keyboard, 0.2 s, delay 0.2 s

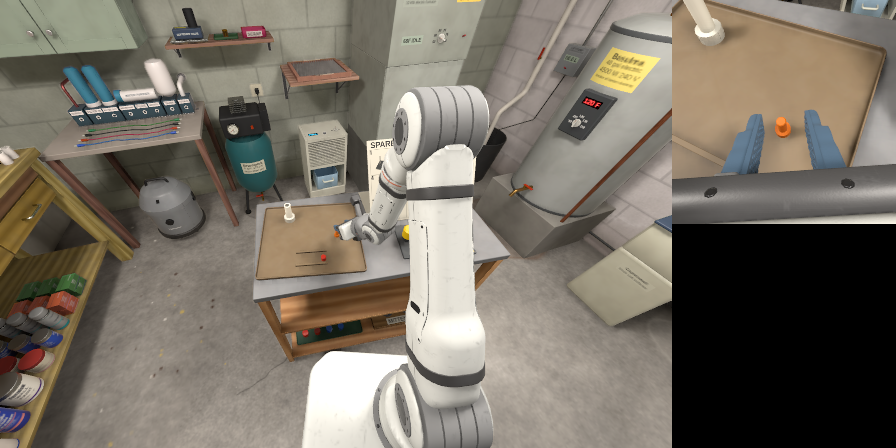R 22 643 581, -42 65 64, 84 0 55, 35. Base. Camera 730, 0 74 67, 100 0 0

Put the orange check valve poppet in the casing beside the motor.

-
